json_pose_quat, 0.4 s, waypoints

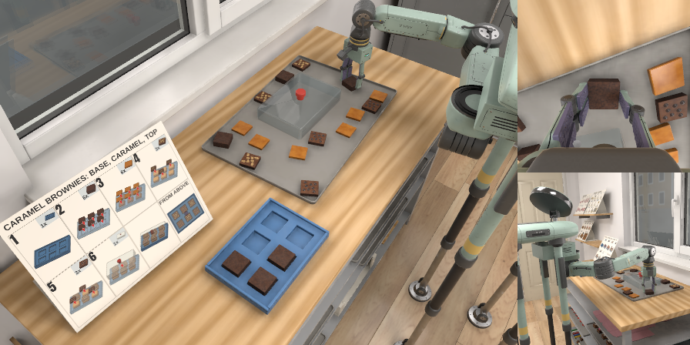R 604 -315 32, 0 0 -100, -88 48 0, 49. Base. Camera 340 1008 989, 29 -61 -74, -90 -43 0
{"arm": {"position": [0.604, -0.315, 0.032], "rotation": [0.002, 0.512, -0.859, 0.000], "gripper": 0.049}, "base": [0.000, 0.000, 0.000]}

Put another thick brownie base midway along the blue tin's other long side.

{"arm": {"position": [0.604, -0.313, 0.067], "gripper": 0.046}}
